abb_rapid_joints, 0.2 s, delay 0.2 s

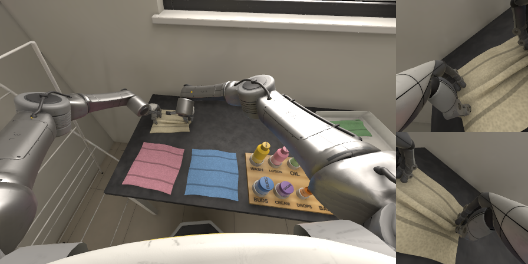R joints 78 14 -97 50 -126 52 -97, 739 20 27, 0 0 -100, 99 -16 0, 1, tips 18 45 133, 26 62 136, 6 63 135, -11 56 132. L joints 69 40 -95 54 -106 25 -144, 772 206 18, 0 0 -100, -99 16 0, 41, tips 14 -22 134, 25 -79 135, 6 -79 135, -11 -78 132. Torso joints 802. Base. Head -4 52. Camera 131 -4 694, 61 -4 -79, -7 -100 0
T_ROB_R: MoveAbsJ [78.2,13.9,-96.6,50.1,-126.3,52.0,-96.8], vmax, fine, tool0;
T_ROB_R: g_MoveTo 0.9;
T_ROB_R: Set_thumb [17.8,45.3,133.1];
T_ROB_R: Set_index [26.1,62.1,136.1];
T_ROB_R: Set_middle [6.2,62.8,135.2];
T_ROB_R: Set_ring [-11.1,55.7,131.7];
T_ROB_L: MoveAbsJ [69.3,39.6,-95.3,53.8,-106.4,25.4,-143.5], vmax, fine, tool0;
T_ROB_L: g_MoveTo 40.6;
T_ROB_L: Set_thumb [13.9,-22.3,134.1];
T_ROB_L: Set_index [24.8,-79.0,135.4];
T_ROB_L: Set_middle [6.4,-79.0,135.1];
T_ROB_L: Set_ring [-11.4,-78.4,131.7];
Set_torso [802.2];
Set_base [0.0,0.0,0.0];
Set_head [-4.0,52.0];

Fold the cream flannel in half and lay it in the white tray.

T_ROB_R: MoveAbsJ [78.2,13.8,-96.6,49.9,-126.4,52.0,-96.8], vmax, fine, tool0;
T_ROB_R: g_MoveTo 0.0;
T_ROB_R: Set_thumb [21.8,75.9,117.5];
T_ROB_R: Set_index [21.5,41.0,126.8];
T_ROB_R: Set_middle [6.0,52.9,130.9];
T_ROB_R: Set_ring [-11.1,56.6,131.8];
T_ROB_L: MoveAbsJ [69.0,39.4,-95.3,53.4,-105.9,25.4,-144.1], vmax, fine, tool0;
T_ROB_L: g_MoveTo 15.5;
T_ROB_L: Set_thumb [15.6,-40.5,130.4];
T_ROB_L: Set_index [24.0,-68.4,133.2];
T_ROB_L: Set_middle [6.4,-72.7,133.7];
T_ROB_L: Set_ring [-11.4,-72.0,131.7];
Set_base [0.0,0.1,0.0];
